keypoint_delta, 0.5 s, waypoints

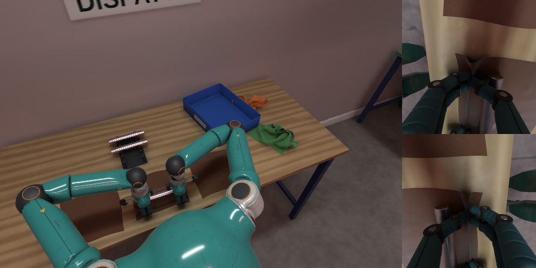R -85 959 533, 0 100 0, 39 0 -92, 1, tips 0 -10 146, 12 9 147, -12 7 147. L -218 959 481, 0 100 0, -39 0 92, 0, tips 0 8 146, 12 -6 147, -12 -6 147. Base. Camera 977, 1 72 69, 100 -1 0

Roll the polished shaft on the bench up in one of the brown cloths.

R499503503503499494500499502t500508497i500494498m500494498 L499502502498499503501499495t500489496i500510497m500509497
